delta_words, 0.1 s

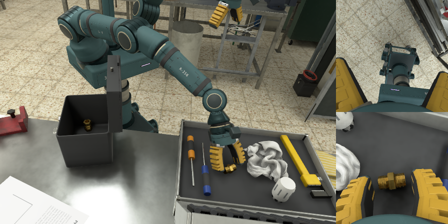R 226 565 442, 28 75 -61, -91 0 -42, 50. L 225 290 843, 0 100 0, -77 0 -64, 87. Camera 1537, 5 64 76, 100 -7 0

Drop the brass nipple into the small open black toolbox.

R right 2 down 7 near 7 tipaway 0 close 40 L right 0 open 1
